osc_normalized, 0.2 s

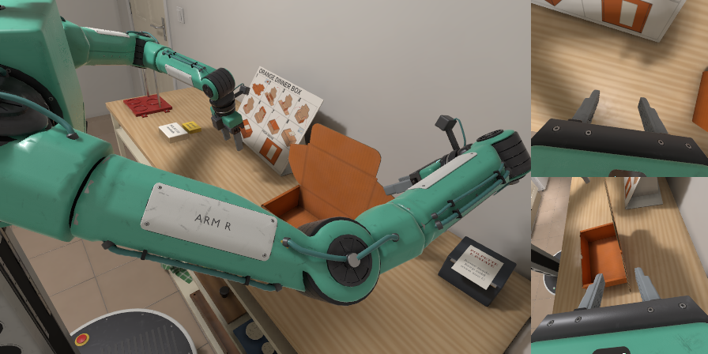R 742 -244 1064, -18 68 -71, 97 22 -3, 51. L 531 238 970, 24 11 -97, 21 -98 -6, 65. Base. Camera 209 -625 1474, 38 73 -57, 90 -43 5

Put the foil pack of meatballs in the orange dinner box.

[0.048, 0.006, -0.004, 0.023, -0.012, 0.088, 0.08, -0.090, 0.298, -0.018, -0.001, 0.050, -0.033, -0.23, 0.000, 0.000, 0.000]
